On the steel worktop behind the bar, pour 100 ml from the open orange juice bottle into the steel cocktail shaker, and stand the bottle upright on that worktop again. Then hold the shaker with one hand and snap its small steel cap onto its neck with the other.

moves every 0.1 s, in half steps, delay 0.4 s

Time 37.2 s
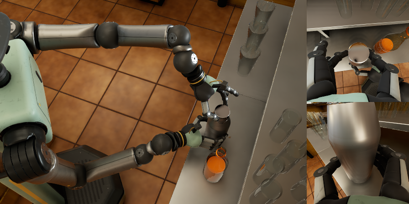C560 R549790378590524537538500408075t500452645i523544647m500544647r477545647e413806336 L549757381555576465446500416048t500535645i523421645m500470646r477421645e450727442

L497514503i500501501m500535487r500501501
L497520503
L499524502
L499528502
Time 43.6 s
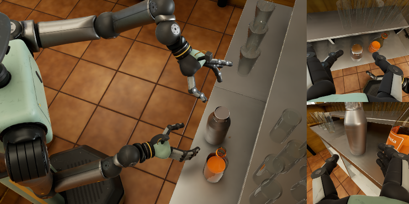C560 R520787366590524537538500408098t500441645i523557647m500557647r477557647e386807328 L538732388560567456440501420074t500547645i523398630m500455647r477398630e449726453

hold
hold
hold
hold
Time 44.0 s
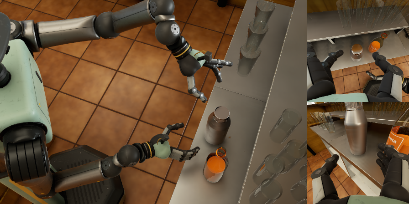C560 R520787366590524537538500408098t500441645i523557647m500557647r477557647e386807328 L538732388560567456440501420074t500547645i523398630m500455647r477398630e449726453

hold
hold
hold
hold
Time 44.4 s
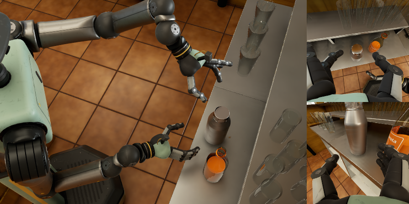C560 R520787366590524537538500408098t500441645i523557647m500557647r477557647e386807328 L538732388560567456440501420074t500547645i523398630m500455647r477398630e449726453

hold
hold
hold
hold
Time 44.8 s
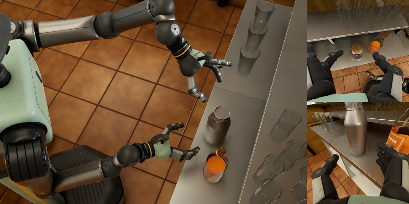C560 R520787366590524537538500408098t500441645i523557647m500557647r477557647e386807328 L538732388560567456440501420074t500547645i523398630m500455647r477398630e449726453

hold
hold
hold
hold
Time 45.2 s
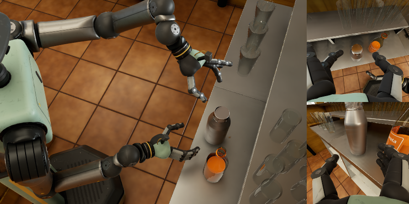C560 R520787366590524537538500408098t500441645i523557647m500557647r477557647e386807328 L538732388560567456440501420074t500547645i523398630m500455647r477398630e449726453

done
